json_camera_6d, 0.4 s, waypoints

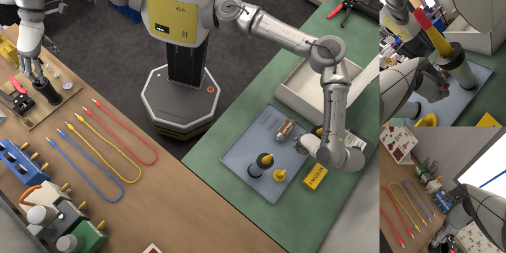R -461 -200 839, -3 40 91, -29 87 -39, 104, tips 9 -10 133, 25 112 135, 7 113 135, -11 113 131. L 453 93 1041, -3 41 91, 50 80 -34, 4, tips 16 -37 134, 26 -55 136, 7 -60 135, -11 -44 63. Base. Camera 1057, 3 -41 -91
{"right": {"position": [-0.461, -0.200, 0.839], "rotation": [0.955, 0.280, -0.092, -0.293, 0.871, -0.395], "gripper": 0.104, "thumb": [0.009, -0.010, 0.133], "index": [0.025, 0.112, 0.135], "middle": [0.007, 0.113, 0.135], "ring": [-0.011, 0.113, 0.131]}, "left": {"position": [0.453, 0.093, 1.041], "rotation": [0.865, -0.447, 0.226, 0.500, 0.796, -0.341], "gripper": 0.004, "thumb": [0.016, -0.037, 0.134], "index": [0.026, -0.055, 0.136], "middle": [0.007, -0.060, 0.135], "ring": [-0.011, -0.044, 0.063]}, "base": [0.000, 0.000, 0.000]}

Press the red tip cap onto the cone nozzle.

{"right": {"position": [-0.461, -0.200, 0.839], "rotation": [0.956, 0.280, -0.093, -0.293, 0.870, -0.396], "gripper": 0.104, "thumb": [0.009, -0.010, 0.133], "index": [0.025, 0.112, 0.135], "middle": [0.007, 0.113, 0.135], "ring": [-0.011, 0.113, 0.131]}, "left": {"position": [0.419, 0.070, 0.951], "rotation": [0.812, -0.523, 0.259, 0.583, 0.751, -0.309], "gripper": 0.000, "thumb": [0.018, -0.059, 0.126], "index": [0.023, -0.043, 0.131], "middle": [0.006, -0.048, 0.129], "ring": [-0.011, -0.044, 0.062]}, "base": [0.000, 0.000, -0.001]}
